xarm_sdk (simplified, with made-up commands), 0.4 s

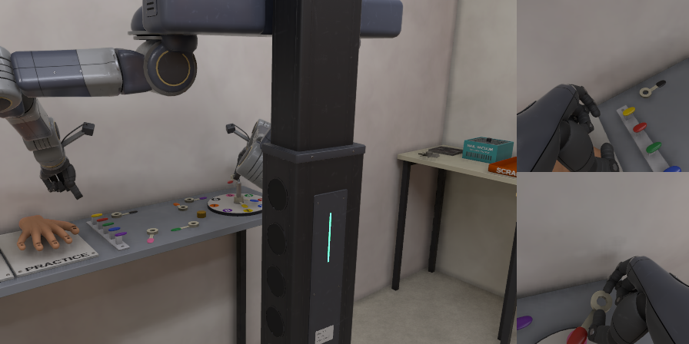R 559 -214 779, 22 34 -92, 85 -53 0, 14, tips 17 26 107, 17 66 108, 6 45 63, -10 42 56, -22 42 51. L 442 322 836, 0 -34 -94, -100 0 0, 25, tips 16 -19 106, 16 -75 108, 6 -43 74, -10 -40 66, -21 -40 59. Base. Camera -789 551 1213, 81 -52 -26, -54 -84 1
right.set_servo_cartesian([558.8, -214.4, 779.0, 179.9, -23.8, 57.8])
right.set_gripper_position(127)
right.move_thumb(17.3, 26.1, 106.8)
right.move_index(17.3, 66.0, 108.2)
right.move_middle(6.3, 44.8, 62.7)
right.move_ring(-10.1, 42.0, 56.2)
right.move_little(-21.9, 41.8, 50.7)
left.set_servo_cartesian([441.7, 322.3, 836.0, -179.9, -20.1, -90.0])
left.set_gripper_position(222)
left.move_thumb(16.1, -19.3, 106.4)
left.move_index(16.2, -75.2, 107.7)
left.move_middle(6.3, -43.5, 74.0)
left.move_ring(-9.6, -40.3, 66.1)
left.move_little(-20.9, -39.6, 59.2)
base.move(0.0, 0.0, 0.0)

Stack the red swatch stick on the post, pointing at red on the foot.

right.set_servo_cartesian([544.1, -207.9, 794.3, 180.1, -24.1, 75.7])
right.set_gripper_position(0)
right.move_thumb(17.3, 33.6, 103.6)
right.move_index(18.7, 56.9, 104.5)
right.move_middle(6.3, 45.0, 62.1)
right.move_ring(-10.5, 41.7, 56.8)
right.move_little(-21.5, 41.8, 50.5)
left.set_gripper_position(224)
left.move_thumb(15.9, -18.4, 106.5)
left.move_index(16.4, -75.6, 107.6)
left.move_middle(6.3, -43.5, 74.2)
left.move_ring(-9.7, -40.3, 66.0)
left.move_little(-20.7, -39.5, 59.4)
base.move(0.0, -0.1, 0.0)
